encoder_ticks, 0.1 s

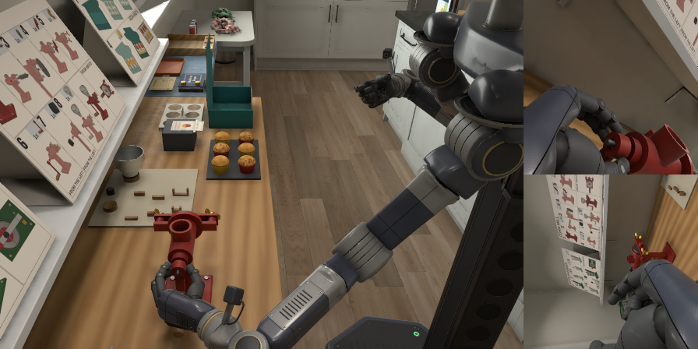R joints -8 -40 70 126 139 -94 55, 220 -216 385, 7 87 48, 90 15 -41, 29, tips 15 16 124, 15 77 125, 7 43 74, -10 40 66, -21 39 60. L joints 13 37 49 51 62 -85 -17, 604 304 163, 30 -95 -8, -95 -30 -7, 25, tips 15 -25 125, 24 -66 125, 6 -63 126, -10 -43 56, -22 -41 51. Torso joints 608. Base. Camera 374 891 781, 10 -84 -54, -99 -13 2
1955,1590,2844,3485,3625,979,2677,29,15,16,124,15,77,125,7,43,74,-10,40,66,-21,39,60,2197,2467,2609,2630,2751,1077,1850,25,15,-25,125,24,-66,125,6,-63,126,-10,-43,56,-22,-41,51,608,0,0,2048

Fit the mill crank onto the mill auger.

1955,1590,2844,3486,3624,980,2677,29,15,15,124,14,77,125,6,43,74,-10,40,65,-21,39,59,2212,2472,2606,2622,2747,1069,1848,36,15,-19,125,24,-73,125,6,-73,126,-10,-43,59,-22,-41,54,608,0,0,2048
